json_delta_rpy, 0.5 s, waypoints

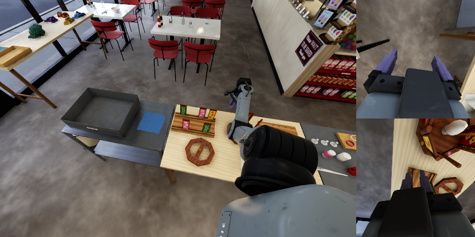R 86 -823 224, 0 0 -100, -62 78 0, 24. L 277 168 249, 18 0 -98, 0 -100 0, 94. Base. Head -66 55. Camera 190 -66 980, 24 -52 -82, -91 -41 0

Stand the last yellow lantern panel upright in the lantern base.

{"right": {"position": {"x": 107.5, "y": 27.5, "z": -33.0}, "rotation": {"roll": 0.3, "pitch": -0.1, "yaw": -24.7}}, "left": {"position": {"x": -0.1, "y": 0.2, "z": 0.0}}, "base": {"forward": -0.1, "left": 0.0, "turn_left": 0.0}}
